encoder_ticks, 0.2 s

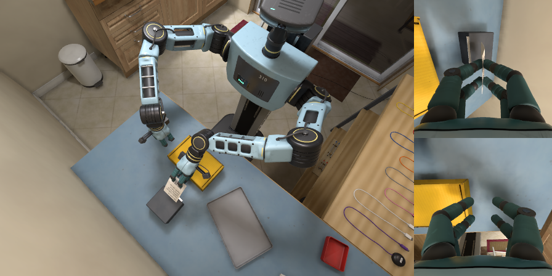R joints 108 34 -111 87 -74 80 -39, 524 -161 149, 0 0 -100, -4 -100 0, 30, tips 19 -23 131, 19 23 131, -19 23 131, -19 -23 131. L joints 115 15 -119 91 -110 59 87, 618 34 189, 67 1 -74, 74 1 67, 0, tips 19 5 129, 19 -4 130, -19 -5 131, -19 5 131. Torso joints 681. Base. Camera 658 185 963, -30 -23 -93, -66 75 3
3280,2439,782,3042,1202,2964,1606,30,19,-23,131,19,23,131,-19,23,131,-19,-23,131,3356,2219,692,3084,792,2716,3039,0,19,5,129,19,-4,130,-19,-5,131,-19,5,131,681,0,0,2048

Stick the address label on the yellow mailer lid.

3281,2439,782,3043,1202,2964,1606,30,19,-23,131,19,24,131,-19,23,131,-19,-24,131,3380,2222,697,3160,767,2746,3102,0,19,-19,113,19,34,98,-19,33,98,-19,-34,97,681,0,0,2048
